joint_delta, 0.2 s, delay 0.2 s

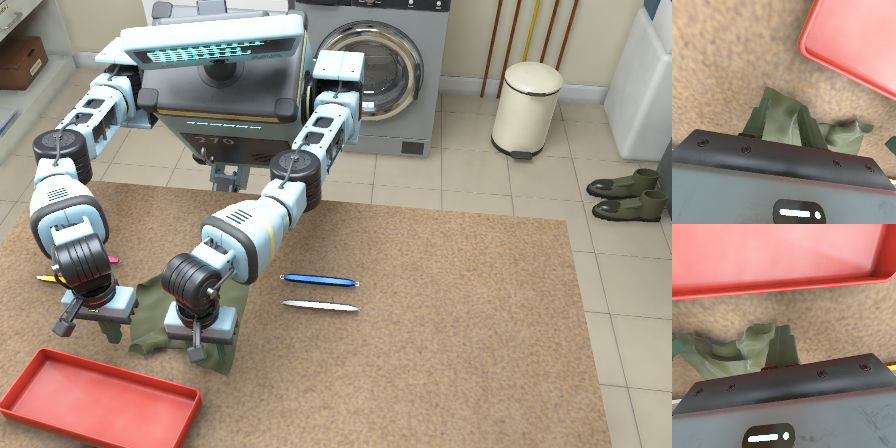R joints 132 5 -93 42 96 -94 -143, 682 -96 49, 0 0 -100, -1 -100 0, 0. L joints 131 -3 -91 25 94 -95 -152, 697 86 43, -1 -1 -100, 1 -100 1, 40. Torso joints 277. Base. Camera 1291 380 995, -71 -8 -70, -12 99 1

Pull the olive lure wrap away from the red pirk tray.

R500470506476497496507542 L498505500511499502506500
